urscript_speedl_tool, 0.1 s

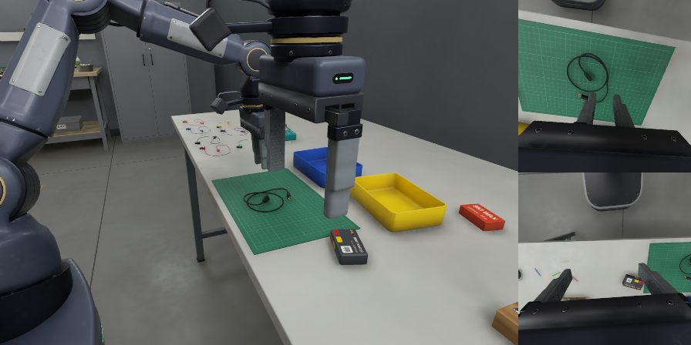R 41 136 305, 0 100 0, -40 0 92, 110. L 2 259 686, 7 100 3, -41 0 91, 27. Camera 346, -1 39 92, 100 2 0

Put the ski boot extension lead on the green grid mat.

speedl(in_tool([0.000, 0.000, 0.000, 0.00, 0.00, 0.00]), a=5) # right
rq_move(0) # right
speedl(in_tool([0.088, -0.016, -0.144, 0.00, 0.00, 0.00]), a=5) # left
rq_move(193) # left
